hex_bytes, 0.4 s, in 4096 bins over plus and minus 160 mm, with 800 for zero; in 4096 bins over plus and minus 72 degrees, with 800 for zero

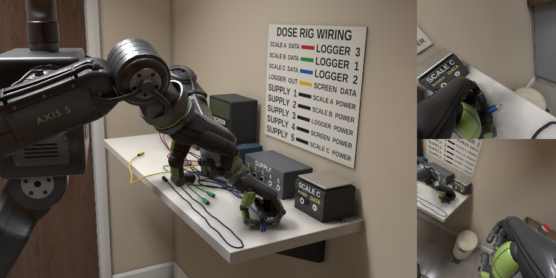R -9 243 664, -5 97 23, 88 -6 46, 10, tips 18 29 106, 17 65 108, 6 43 74, -10 40 66, -21 39 60. L 139 498 1055, 7 97 -22, -100 6 -5, 10, tips 18 -29 107, 18 -65 108, 7 -44 74, -10 -40 66, -21 -39 59. Base. Camera 504, 0 25 97, 100 -1 0

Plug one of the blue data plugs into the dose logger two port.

8047FD7FE800800800E4E8008008008008008008008008008008008008008008007F881186C800800800E48800800800800800800800800800800800800800800800800800800
